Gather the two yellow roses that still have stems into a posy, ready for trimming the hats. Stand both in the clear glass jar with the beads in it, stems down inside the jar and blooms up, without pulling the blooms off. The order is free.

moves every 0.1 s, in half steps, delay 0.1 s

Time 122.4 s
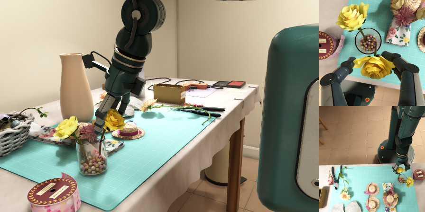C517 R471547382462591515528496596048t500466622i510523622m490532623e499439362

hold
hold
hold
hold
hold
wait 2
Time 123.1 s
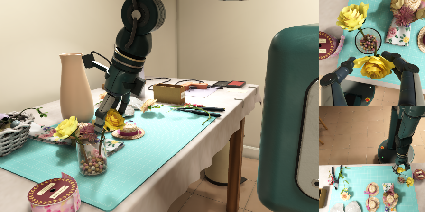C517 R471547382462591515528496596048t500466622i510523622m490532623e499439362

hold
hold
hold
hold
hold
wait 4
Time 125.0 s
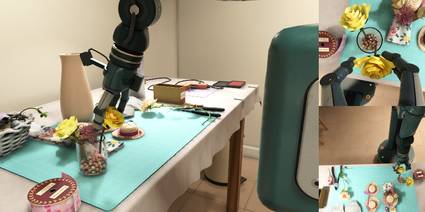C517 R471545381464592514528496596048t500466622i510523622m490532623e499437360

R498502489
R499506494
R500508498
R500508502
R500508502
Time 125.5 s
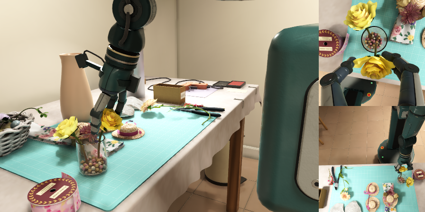C517 R470546379466593513528496596048t500466622i510523622m490532623e497437359

R500508500
R500506500
hold
R502500500
hold
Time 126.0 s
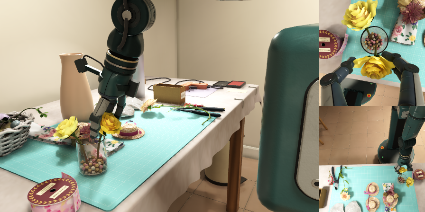C517 R469548379466593513528497596047t500466622i510523622m490532623e496439360

hold
hold
hold
hold
hold
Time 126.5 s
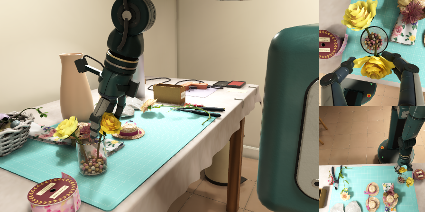C517 R469548379466593513528497596047t500466622i510523622m490532623e496439360

hold
hold
hold
hold
hold
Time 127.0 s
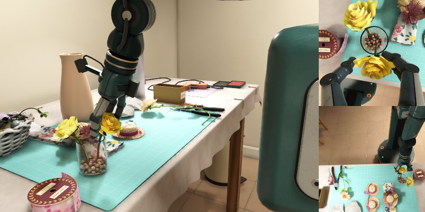C517 R469548379466593513528497596047t500466622i510523622m490532623e496439360

hold
hold
hold
hold
hold
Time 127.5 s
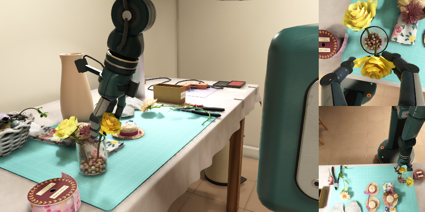C517 R469548379466593513528497596047t500466622i510523622m490532623e496439360

hold
hold
hold
hold
hold
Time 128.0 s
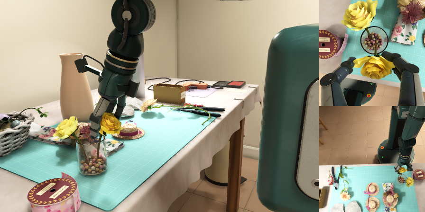C517 R469548379466593513528497596047t500466622i510523622m490532623e496439360

hold
hold
hold
hold
hold
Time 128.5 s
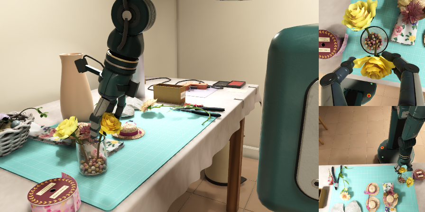C517 R469548379466593513528497596047t500466622i510523622m490532623e496439360

hold
hold
hold
hold
hold
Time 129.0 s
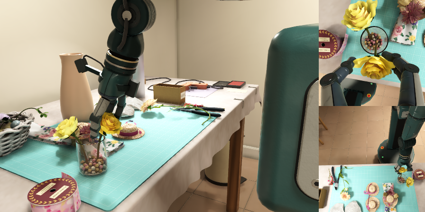C517 R469548379466593513528497596047t500466622i510523622m490532623e496439360

hold
hold
hold
hold
hold
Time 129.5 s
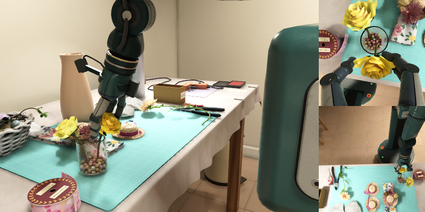C517 R469548379466593513528497596047t500466622i510523622m490532623e496439360

hold
hold
hold
hold
hold
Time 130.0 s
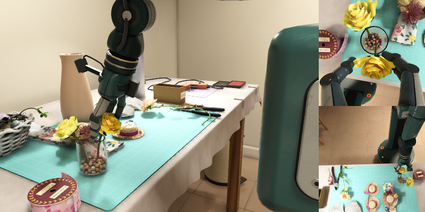C517 R469548379466593513528497596047t500466622i510523622m490532623e496439360

hold
hold
hold
hold
hold
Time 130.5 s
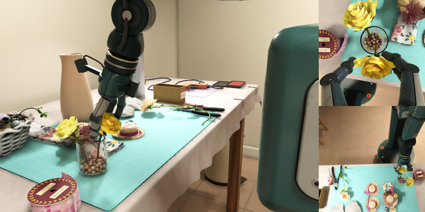C517 R469548379466593513528497596047t500466622i510523622m490532623e496439360

hold
hold
hold
hold
hold
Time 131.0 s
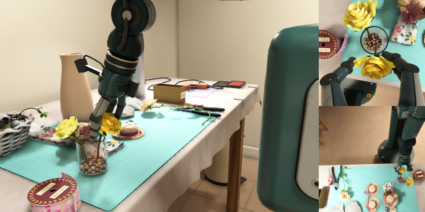C517 R469548379466593513528497596047t500466622i510523622m490532623e496439360

hold
hold
hold
Rt500502500m500497500
Rt500501500i500499500m500499500
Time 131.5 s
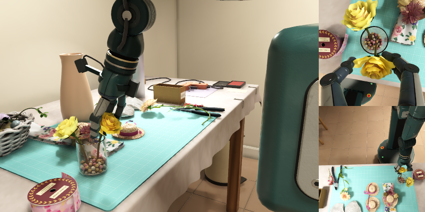C517 R469548379466593513528497596047t500466622i510523622m490532623e496439360

Rt500499500i500501500m500501500
Rt500498500i500503500m500503500
Rt500496500i500504500m500504500
Rt500494500i500509500m500506500
Rt500486500i500521501m500514500
